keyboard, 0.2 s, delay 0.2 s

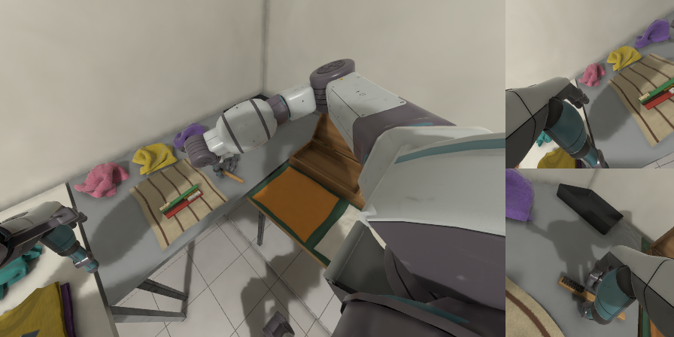R -126 588 511, 0 100 0, 53 0 85, 34, tips 22 31 153, 30 85 154, 5 85 154. L -394 402 136, 0 100 1, 70 1 -71, 119, tips 22 14 152, 30 -130 154, 6 -130 154. Base. Head -45 48. Camera 1408, 0 74 67, 100 0 0

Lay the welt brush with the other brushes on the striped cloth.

R> x9 thumb 0 2 0 index 0 -3 0 middle 0 -3 0
